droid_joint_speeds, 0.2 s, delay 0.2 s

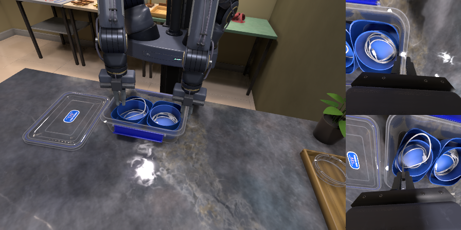R joints -26 55 -19 99 -8 32 5, 469 -96 114, 0 0 -100, -27 96 0, 10. L joints -27 58 -30 108 14 22 -3, 436 145 80, 0 -1 -100, -1 100 -1, 14. Torso joints 579. Base. Camera 982 162 560, -74 -9 -67, -19 98 8

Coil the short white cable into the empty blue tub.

[0.20, 0.08, 0.45, -0.06, -0.64, 0.10, -1.34, 1.00, 0.00, 0.00, 0.00, 0.00, 0.00, 0.00, 0.00, 1.00, 0.000, 0.000, 0.000, 0.00]
